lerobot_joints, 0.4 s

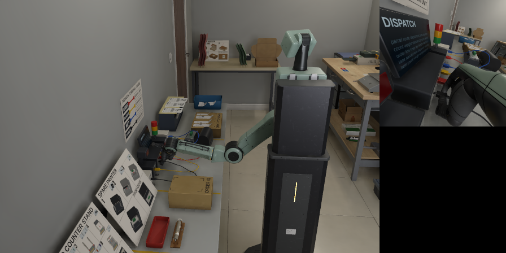R joints -88 39 62 -41 -82 99, 237 725 32, 7 39 -92, 100 -8 4, 1, tips 22 41 129, 24 68 131, 8 54 76, -13 52 67. Torso joints 576. Base. Camera -1513 277 1059, 90 14 -40, 14 -99 -3
{"j1.pos": -88.5, "j2.pos": 39.4, "j3.pos": 61.6, "j4.pos": -41.0, "j5.pos": -82.2, "j6.pos": 99.5, "grip.pos": 1, "thumb_x.pos": 22.1, "thumb_y.pos": 41.0, "thumb_z.pos": 128.7, "index_x.pos": 24.4, "index_y.pos": 67.6, "index_z.pos": 131.3, "middle_x.pos": 8.3, "middle_y.pos": 54.1, "middle_z.pos": 76.0, "ring_x.pos": -13.4, "ring_y.pos": 51.9, "ring_z.pos": 67.2, "t1.pos": 576.5, "forward.pos": 0.0, "left.pos": 0.0, "turn_left.pos": 0.0}

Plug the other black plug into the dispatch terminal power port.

{"j1.pos": -88.5, "j2.pos": 40.1, "j3.pos": 60.6, "j4.pos": -41.0, "j5.pos": -82.0, "j6.pos": 99.8, "grip.pos": 0, "thumb_x.pos": 26.6, "thumb_y.pos": 61.9, "thumb_z.pos": 118.0, "index_x.pos": 29.2, "index_y.pos": 47.4, "index_z.pos": 117.6, "middle_x.pos": 8.3, "middle_y.pos": 54.2, "middle_z.pos": 76.0, "ring_x.pos": -13.3, "ring_y.pos": 51.9, "ring_z.pos": 67.1, "t1.pos": 576.5, "forward.pos": 0.1, "left.pos": 0.0, "turn_left.pos": 0.0}
